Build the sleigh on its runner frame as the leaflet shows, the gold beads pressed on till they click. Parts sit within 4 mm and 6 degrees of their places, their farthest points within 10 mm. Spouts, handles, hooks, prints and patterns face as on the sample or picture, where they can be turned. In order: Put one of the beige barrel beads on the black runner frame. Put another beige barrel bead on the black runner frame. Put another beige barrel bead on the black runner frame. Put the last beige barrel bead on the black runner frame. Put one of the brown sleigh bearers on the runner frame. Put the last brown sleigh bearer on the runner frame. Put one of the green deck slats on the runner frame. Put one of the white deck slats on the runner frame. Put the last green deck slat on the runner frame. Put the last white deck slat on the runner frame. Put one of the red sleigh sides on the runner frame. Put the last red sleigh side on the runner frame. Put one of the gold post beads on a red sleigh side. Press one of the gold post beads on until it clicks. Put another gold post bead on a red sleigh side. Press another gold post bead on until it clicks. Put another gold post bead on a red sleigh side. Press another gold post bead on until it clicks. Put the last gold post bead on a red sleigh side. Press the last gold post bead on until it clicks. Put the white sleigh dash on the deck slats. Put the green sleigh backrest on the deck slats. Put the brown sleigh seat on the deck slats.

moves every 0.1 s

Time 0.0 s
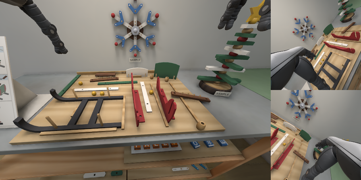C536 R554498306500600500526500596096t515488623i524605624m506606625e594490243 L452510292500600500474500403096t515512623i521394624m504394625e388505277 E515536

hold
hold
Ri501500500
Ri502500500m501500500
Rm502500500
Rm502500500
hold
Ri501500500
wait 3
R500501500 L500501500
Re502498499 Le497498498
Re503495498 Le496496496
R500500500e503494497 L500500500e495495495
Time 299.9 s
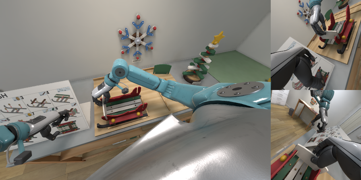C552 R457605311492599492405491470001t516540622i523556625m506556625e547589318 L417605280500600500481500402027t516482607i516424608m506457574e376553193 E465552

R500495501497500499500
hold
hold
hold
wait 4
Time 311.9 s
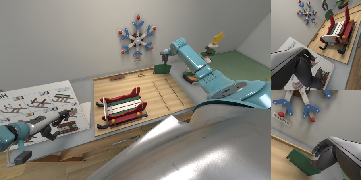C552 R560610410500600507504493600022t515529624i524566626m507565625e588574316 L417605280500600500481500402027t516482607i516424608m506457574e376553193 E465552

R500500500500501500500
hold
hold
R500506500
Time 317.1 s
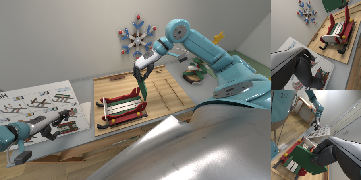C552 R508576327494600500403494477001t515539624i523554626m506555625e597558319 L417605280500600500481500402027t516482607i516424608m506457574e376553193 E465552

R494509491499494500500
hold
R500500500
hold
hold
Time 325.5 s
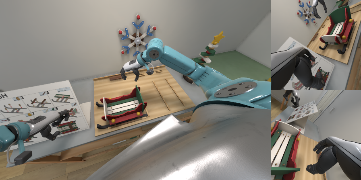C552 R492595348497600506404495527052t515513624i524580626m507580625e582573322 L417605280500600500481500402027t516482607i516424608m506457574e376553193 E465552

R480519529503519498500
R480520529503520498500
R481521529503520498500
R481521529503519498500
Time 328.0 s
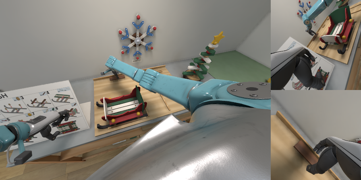C552 R462631392514599504474500596052t515513624i524580626m507580625e519575322 L417605280500600500481500402027t516482607i516424608m506457574e376553193 E465552

R498504498498501509500
R498504499498501510500
R498504499497500510500
R498504498497500509500
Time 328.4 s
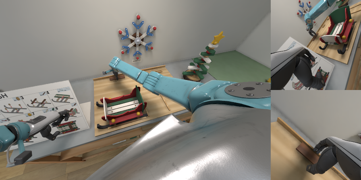C552 R460632391500600500475500597052t515513624i524580626m507580625e523579321 L417605280500600500481500402027t516482607i516424608m506457574e376553193 E465552

R499504498498501509500
R498504498498501508500
R498504498498500507500
R499504499499500505500
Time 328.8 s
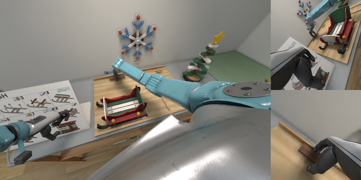C552 R459634390489599498475500597052t515513624i524580626m507580625e526582321 L417605280500600500481500402027t516482607i516424608m506457574e376553193 E465552

R500505500499500502500
R500504500
R499503500
R500503500
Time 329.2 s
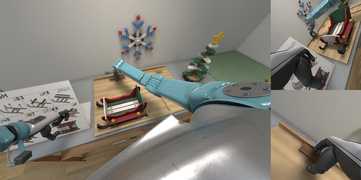C552 R459635391488599497475500597052t515513624i524580626m506580625e526582320 L417605280500600500481500402027t516482607i516424608m506457574e376553193 E465552

R500504500
R500504499
R500500500500500500500m500502501
hold
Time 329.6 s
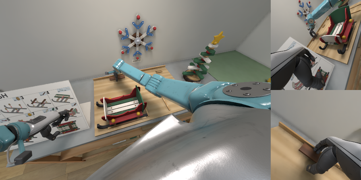C552 R459635391488599498475499597052t515513624i524580626m506580625e526582320 L417605280500600500481500402027t516482607i516424608m506457574e376553193 E465552

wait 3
Rm500501501
R500501499
hold
R501502499
R501503497m500501500
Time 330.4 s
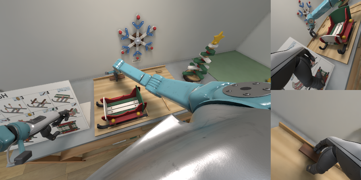C552 R459635390488599498475499597052t515513624i524580626m506581626e527582320 L417605280500600500481500402027t516482607i516424608m506457574e376553193 E465552

R502503494
R503502492
R503502491m500498500
R503502491
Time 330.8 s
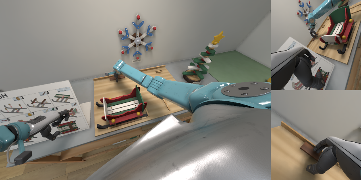C552 R460635388488599498475499597054t515513624i524580626m507583626e529585319 L417605280500600500481500402027t516482607i516424608m506457574e376553193 E465552

R503502491m500497500
R503502491
R503502491m500497500
R503502492
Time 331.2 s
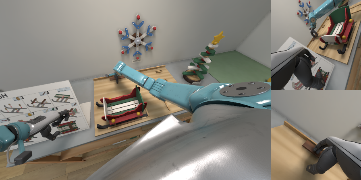C552 R461635384488599498475499597053t515513624i524580626m507581625e532587318 L417605280500600500481500402027t516482607i516424608m506457574e376553193 E465552

R502501493499500499500m499497500
R501497497499500498500
R500492501500500497500m499500500
R499491506501500495500m500501500
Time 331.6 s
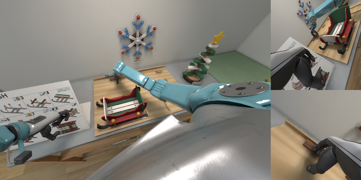C552 R462634383490600497475500597051t515513624i524580626m506579625e533587318 L417605280500600500481500402027t516482607i516424608m506457574e376553193 E465552

R499493510501500493500m501502500
R500495512501500493500
R500496510501500495500
R500498505501500497500
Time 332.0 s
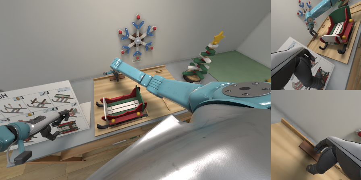C552 R462632387499600499475501597052t515513624i524580626m507580625e528583320 L417605280500600500481500402027t516482607i516424608m506457574e376553193 E465552

R501499502
hold
hold
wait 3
R500501499501500499500t500497500i500504500m500503500
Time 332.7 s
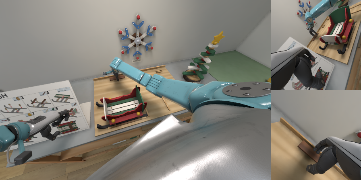C552 R462632387501600500475501597052t515513624i524580626m507581625e527582320 L417605280500600500481500402027t516482607i516424608m506457574e376553193 E465552

R500502499502500497500t500491500i500509500m500509500
R500504498503499495500t500486500i500514500m500514500
R501504498504499495500t500485500i500514500m500514500
R501504498504500495500
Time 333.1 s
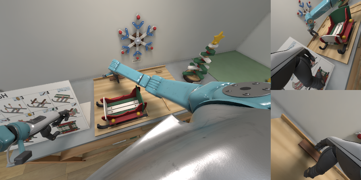C552 R463633387507600504475498597080t515500625i524594626m507594626e526583319 L417605280500600500481500402027t516482607i516424608m506457574e376553193 E465552

R501504498504500494500
R500504498504500494500
R500504498504500495500
R501504499503500495500
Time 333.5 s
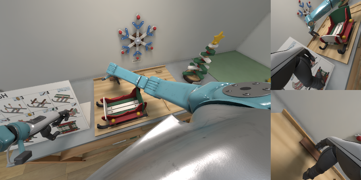C552 R463634386514598510474494597088t515495625i524598626m507598625e524583318 L417605280500600500481500402027t516482607i516424608m506457574e376553193 E465552

R502504498503500496500
R501503499
R500504499
R499503500
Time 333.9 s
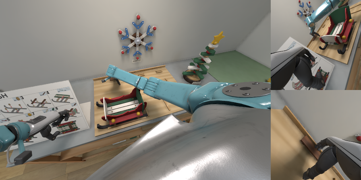C552 R464636386518598512474493596088t515495625i524598626m507598625e524584318 L417605280500600500481500402027t516482607i516424608m506457574e376553193 E465552

R500503500
R500502500
R500503500
hold
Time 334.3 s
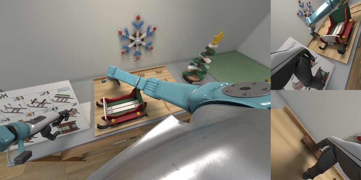C552 R464637386518598513474492596089t515495625i523599625m507598625e523584318 L417605280500600500481500402027t516482607i516424608m506457574e376553193 E465552

hold
hold
Rt500498500i501501500m500503500
R501502499t500493499i501506499m500509500
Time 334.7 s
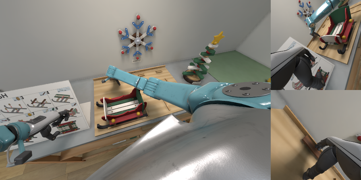C552 R464637386518598513474492596090t515494625i523600625m507599625e523584317 L417605280500600500481500402027t516482607i516424608m506457574e376553193 E465552

R501503498500500499500i501507499
R501503497i501506499
R501502496501500500500
R501501497
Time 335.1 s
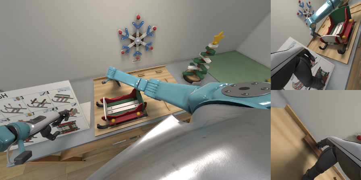C552 R464638385518597514474491596096t515488623i524608623m507607625e524585317 L417605280500600500481500402027t516482607i516424608m506457574e376553193 E465552

R501502497501500500500
R501502497i500499500m500499500
R501501495
R502501494i500498500
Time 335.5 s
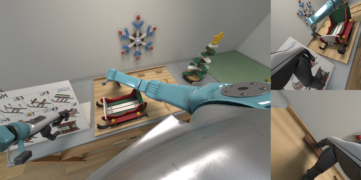C552 R464638383518597515474490596096t515488623i524608623m507607625e526586316 L417605280500600500481500402027t516482607i516424608m506457574e376553193 E465552

R503502494
R503502493i499496501m499498500
R503502493i499495502
R503504492i500498502
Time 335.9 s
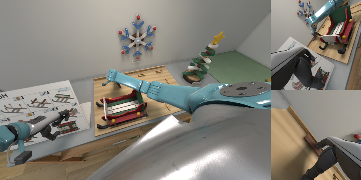C552 R465637381517597516474489596096t515488623i524603624m506606625e528588316 L417606280500600500481500402027t516482607i516424608m506457574e376553193 E465552

R503505490i500501500m501500500
R505508489i500502500m501501500
R501500500500500500500
Ri500501500
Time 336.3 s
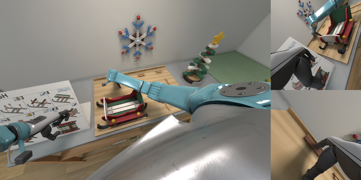C552 R465636380517597516475489596096t515488623i524606624m507606625e529588315 L417606280501600500481500402027t516482607i516424608m506457574e376554193 E465552

R500500501500500500500
hold
hold
hold
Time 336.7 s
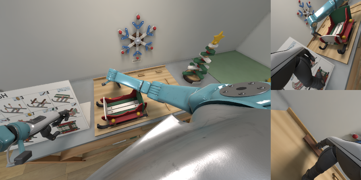C552 R465636381517597516475488596096t515488623i524606624m507606625e528588315 L417605280500600500481500402027t516482607i516424608m506457574e376553193 E465552

Re503496504
Re505490511
Re506485516
Re506483516
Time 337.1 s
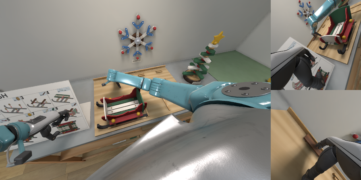C552 R465636381517597516475488596096t515488623i524606624m507606625e530585319 L417605280500600500481500402027t516482607i516424608m506457574e376553193 E465552

R500500500e504482515
Re503482514
Re502482514
Re501481513
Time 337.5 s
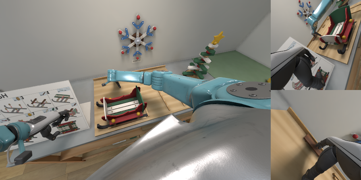C552 R465636381517597516475488596096t515488623i524606624m507606625e532577325 L417606280500600500481500402027t516482607i516424608m506457574e376553193 E465552

Re499480512
Re498480510
hold
Re499493503
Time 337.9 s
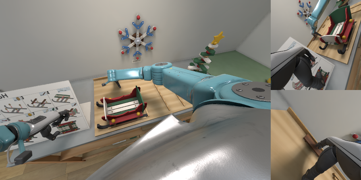C552 R465636381517597516475488596096t515488623i524606624m507606625e531570330 L417606280500600500481500402027t516482607i516424608m506457574e376553193 E465552

hold
hold
hold
R500500504
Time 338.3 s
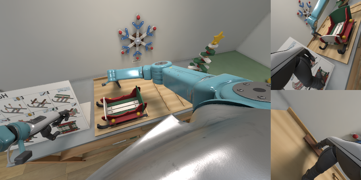C552 R465636381517597516475489596096t515488623i524606624m507606625e531569330 L417606280500600500481500402027t516482607i516424608m506457574e376553193 E465552

R500500508499500500500
R499501509
R498503507
R498504503
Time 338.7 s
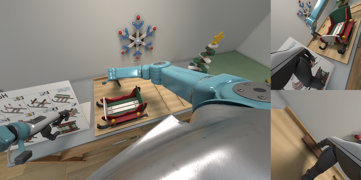C552 R465637384517597515475490596096t515488623i524606624m507606625e529569330 L417606280500600500481500402027t516482607i516424608m506457574e376553193 E465552

R500504501
hold
R500501500
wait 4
R501501499
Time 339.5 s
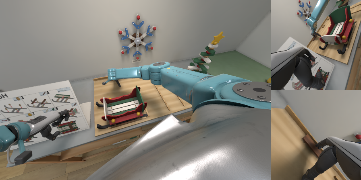C552 R465638384517597515475489596096t515488623i524606624m507606625e528570329 L417606280500600500481500402027t516482607i516424608m506457574e376553193 E465552

R501501497
R502501495
R502501494
R502501494
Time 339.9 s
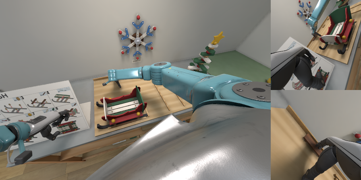C552 R465638382517597515475489596096t515488623i524607624m507606625e530570329 L417606280500600500481500402027t516482607i516424608m506457574e376554193 E465552

R502501493
R502501493
R502500493i500498501
R502500493
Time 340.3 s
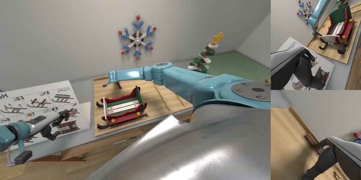C552 R466638379517597515475489596096t515488623i524606624m507607625e532571330 L417606280500600500481500402027t516482607i516424608m506457574e376554193 E465552

R502501494
R502501494i501498501
R502501494
R502501495
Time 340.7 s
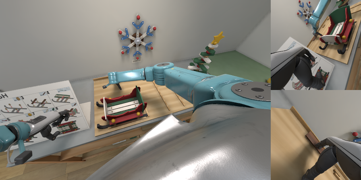C552 R467638377517597516475489596096t515488623i524605625m507607625e534571330 L417606280500600500481500402027t516482607i516424608m506457574e376553193 E465552

R501501497
hold
hold
Ri500501500
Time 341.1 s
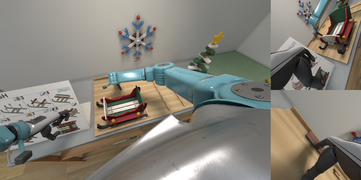C552 R467638376517597516475489596096t515488623i524605625m507607625e534571330 L417606280500600500481500402027t516482607i516424608m506457574e376554193 E465552

hold
hold
hold
hold
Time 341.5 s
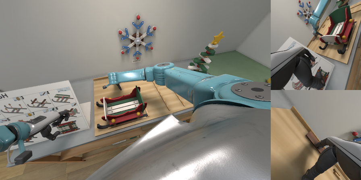C552 R467638376517597515475489596096t515488623i524606624m507607625e534571330 L417606280500600500481500402027t516482607i516424608m506457574e376554193 E465552

R499499503t500505501i499495501m500498500
R498498506t500511501i500490501m500492500
R498497509499500499500t500513501i500486501m500487500
R497496511498500498500t500506500i500493500m500487500
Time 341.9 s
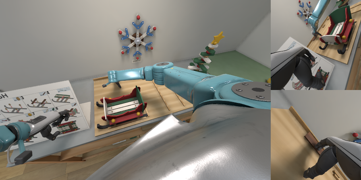C552 R466637378517597515475490596085t515498624i524598625m507599625e533570330 L417606280500600500481500402027t516482607i516424608m506457574e376553193 E465552

R496495513498500497500t500504500i500494500m500494500
R495494514498500496500t500504500
R495494515497500496500t500512500i500493500m500496500
R494495514497500496500t500501500i500499500m500498500
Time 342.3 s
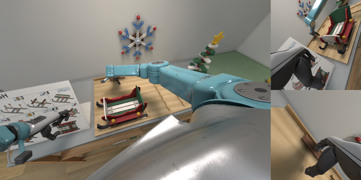C552 R465635385523597511474496597067t515508624i524589625m507591625e526568329 L417606280500600500481500402027t516482607i516424608m506457574e376554193 E465552

R495497513498500496500
R495498512498500497500t500495500
R497498509498500497500
R498499506498500497500
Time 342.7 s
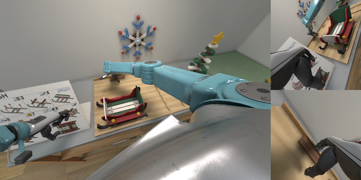C552 R463634389528596507474500597073t515503624i524591625m506590625e517566327 L417606280500600500481500402027t516482607i516424608m506457574e376554193 E465552

R499500503
hold
hold
hold
R501502502
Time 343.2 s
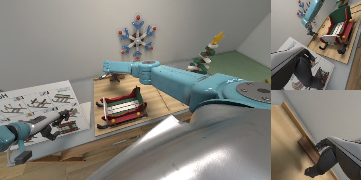C552 R463634390529595507474501597073t515503624i524591625m506590625e515565326 L417606280500600500481500402027t516482607i516424608m506457574e376554193 E465552

R501503503
R501503502
R500503501
R500504500
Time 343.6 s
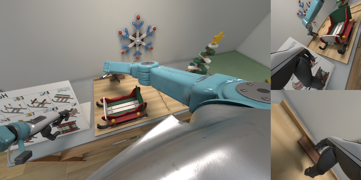C552 R463635390529595507474501597072t515503624i524590625m506590625e514565325 L417606280500600500481500402027t516482607i516424608m506457574e376554193 E465552

R500503500
R500503500
hold
hold
R501501499
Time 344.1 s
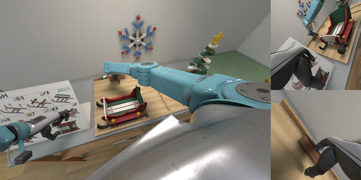C552 R463636390529595507474501597072t515503624i523590625m506590625e513566324 L417606280500600500481500402027t516482607i516424608m506457574e376554193 E465552

R501501498i501502501
R501501497
R501502496t500502500i500498500m500498500
R502502495t500507500i500495500m500496500
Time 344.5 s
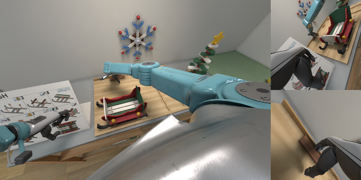C552 R463636389529595507474500597073t515503624i524592626m506590625e515566325 L417606280500600500481500402027t516482607i516424608m506457574e376554193 E465552

R502502495t501518500i500490500m500492500
R502502494t502531496i499483499m500485498
R503502494t502531494i499481499m500485497
R503502494t499490500i501498500m500502501
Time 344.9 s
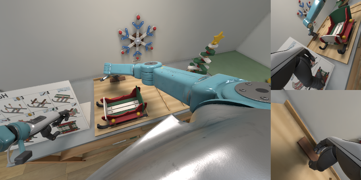C552 R464636387529595507474500597029t517532622i523578625m506575623e518567326 L417606280500600500481500402027t516482607i516424608m506457574e376554193 E465552

R502501494t498481503i501502501m500505502
R502501494i502504501e505498503
R501502496e503498503
R501502497t500498500i501500500e502499501
